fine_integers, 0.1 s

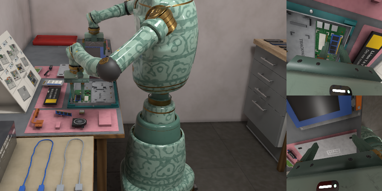R 349 -365 891, -1 -1 -100, -100 1 1, 110. L 428 146 827, 0 1 -100, 100 -1 0, 33. Base. Camera 343 1557 1446, -15 -91 -40, -99 14 5
34911,-36529,89089,22071,-22184,38,11000,42793,14562,82701,-22247,-22066,-34,3318,0,0,0

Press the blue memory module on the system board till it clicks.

34896,-36523,89107,22071,-22184,44,11000,42821,14653,83258,-22288,-22107,-127,4418,-7,-2,0
